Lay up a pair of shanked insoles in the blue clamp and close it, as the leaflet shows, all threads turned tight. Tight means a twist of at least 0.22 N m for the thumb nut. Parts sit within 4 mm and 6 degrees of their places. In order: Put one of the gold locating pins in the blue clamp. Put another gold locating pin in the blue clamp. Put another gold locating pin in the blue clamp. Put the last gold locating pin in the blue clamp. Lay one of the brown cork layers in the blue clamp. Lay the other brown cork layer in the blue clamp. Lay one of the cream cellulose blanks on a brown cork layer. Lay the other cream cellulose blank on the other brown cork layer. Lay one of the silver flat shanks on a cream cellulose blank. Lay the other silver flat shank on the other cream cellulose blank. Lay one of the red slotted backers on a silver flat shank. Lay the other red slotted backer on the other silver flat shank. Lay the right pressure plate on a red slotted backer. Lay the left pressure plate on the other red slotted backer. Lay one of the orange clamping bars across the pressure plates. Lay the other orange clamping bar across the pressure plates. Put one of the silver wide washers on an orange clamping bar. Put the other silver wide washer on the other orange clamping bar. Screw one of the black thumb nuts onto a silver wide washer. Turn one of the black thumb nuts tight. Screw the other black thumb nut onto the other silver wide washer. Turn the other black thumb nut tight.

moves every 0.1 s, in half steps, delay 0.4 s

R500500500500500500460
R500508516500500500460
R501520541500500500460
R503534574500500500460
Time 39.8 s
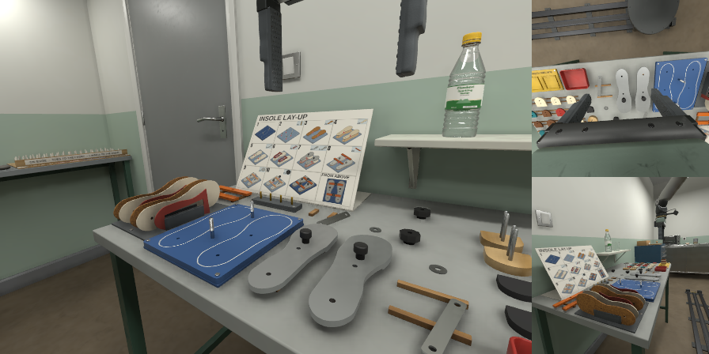C512 R514496309500600500420500561110e434399290

R504544598500500500460
R504552611500500500483
R503554615
R503554615
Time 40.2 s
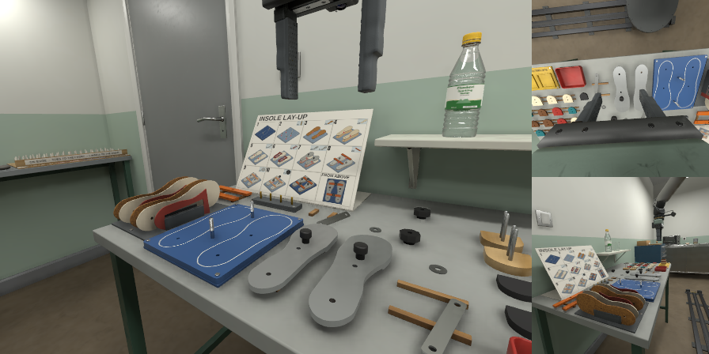C512 R514499315500600500421500561052e436399291

R505554616
R503554615
R503554615
R503554615
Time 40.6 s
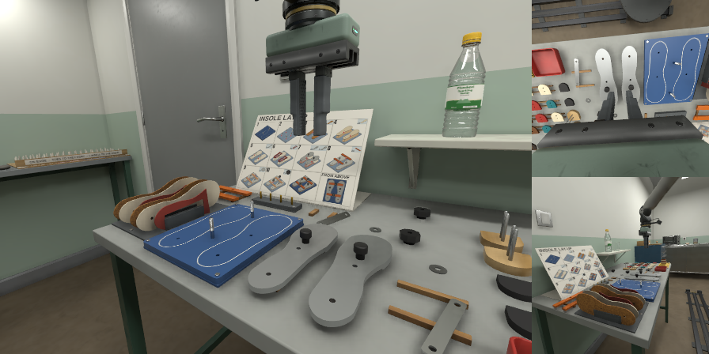C512 R515510340500600500421500561020e445405301

R503554615
R505552613
R505552613
R505554613
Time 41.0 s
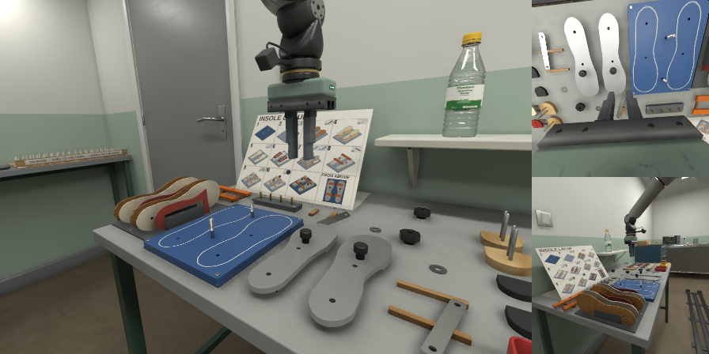C512 R515522365500600500420500561020e454415315

R505556613
R505568601
R503584577
R502584545
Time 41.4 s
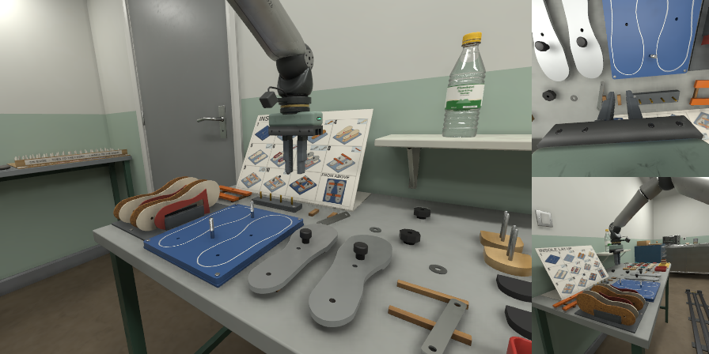C512 R516534390499600500420500561020e460430331

R504568518
R503540502
R501516498
R500502500
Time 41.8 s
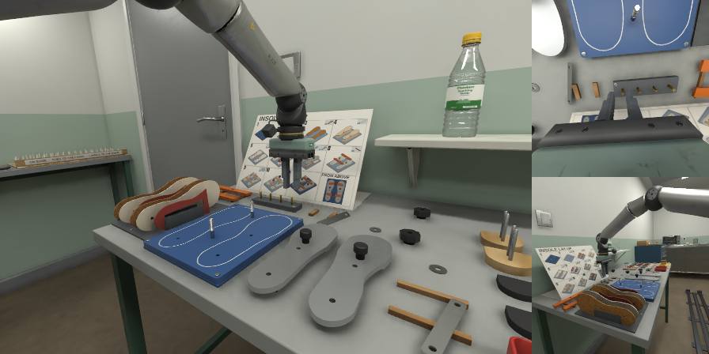C512 R516550410499600499420500561020e463451346

hold
R500500500500500500480
hold
hold
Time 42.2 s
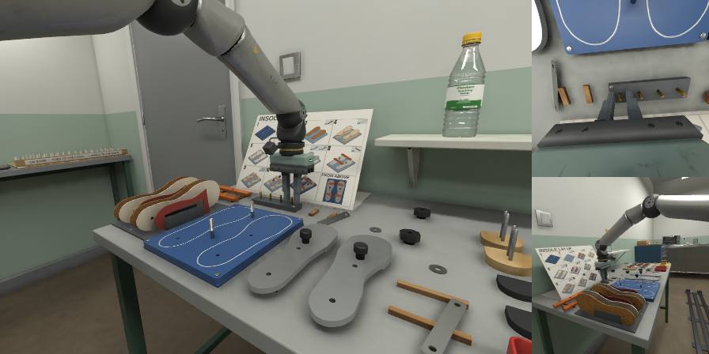C512 R517558411500600500420500561020e465459349

hold
hold
R500486500
R500466500
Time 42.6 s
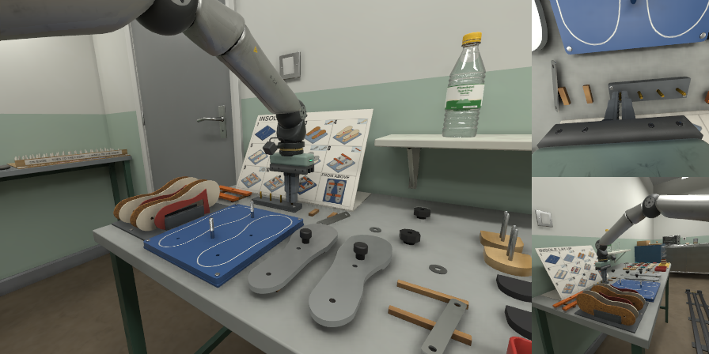C512 R517558411500600500420500561004e465459349

R495440491
R487418477
R471424449
R455454418
R444482400
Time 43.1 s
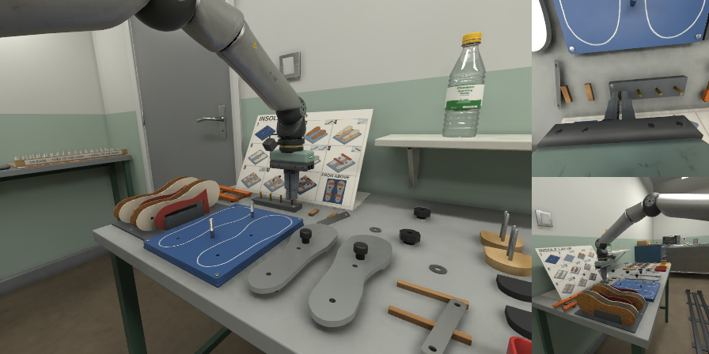C512 R517554411500600500420500561004e464457349

R439496396e476416437
R439500393
R440502392
R443520404
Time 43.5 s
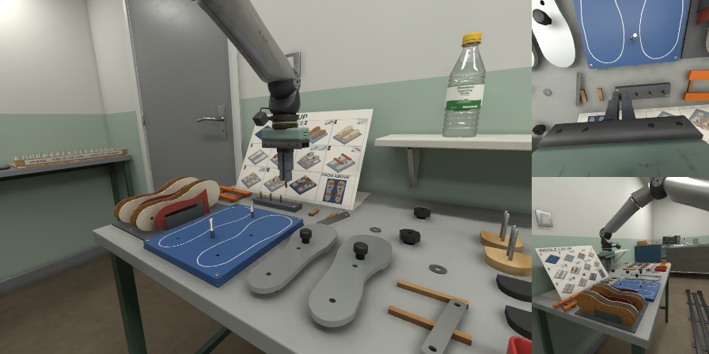C512 R511540400500600500420500561004e459437340

R454550420
R471566446
R487562477
R495542496
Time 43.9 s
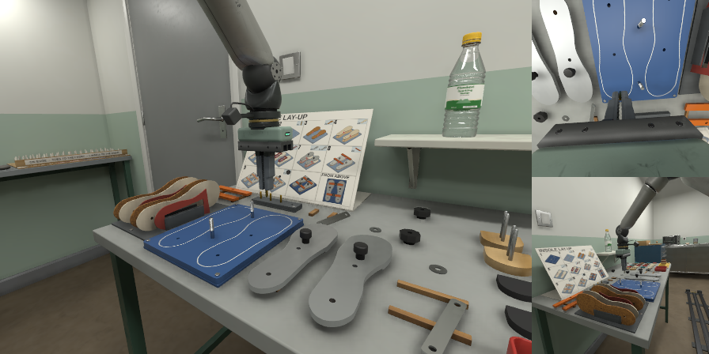C512 R498540377500600500420500561004e453420327

R499518502
hold
hold
R501504498
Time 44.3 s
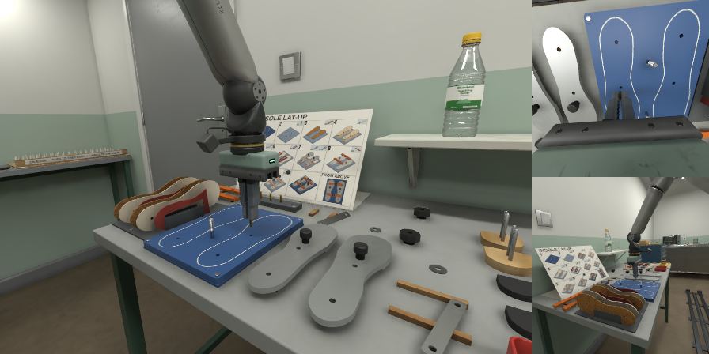C512 R491552365500600500421500561004e455420325

R501508498
R502510501
R502510501
R500512500
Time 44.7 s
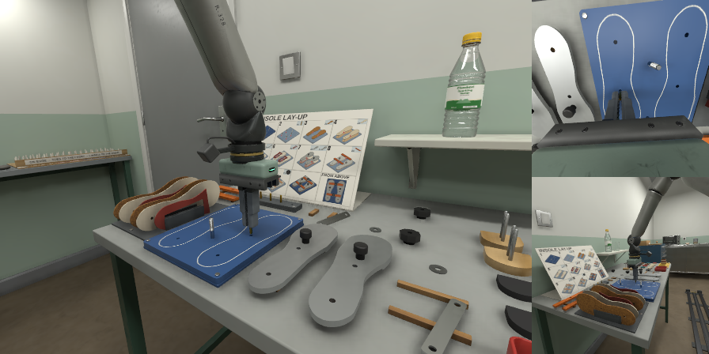C512 R491554365500600500421500561004e455421326

R500512500
R500508500
hold
hold
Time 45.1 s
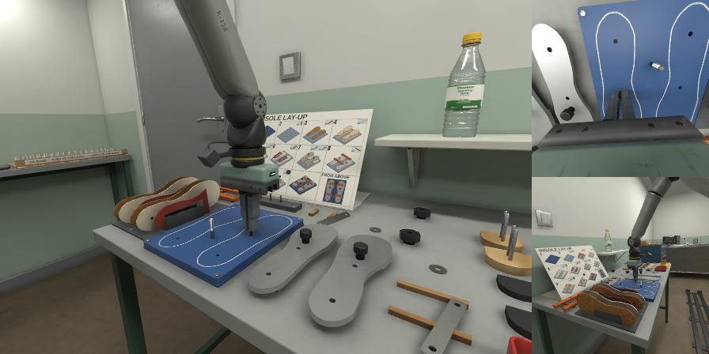C512 R491556365500600500420500561004e456423327

R500502500500500500516
hold
hold
hold
R500486500
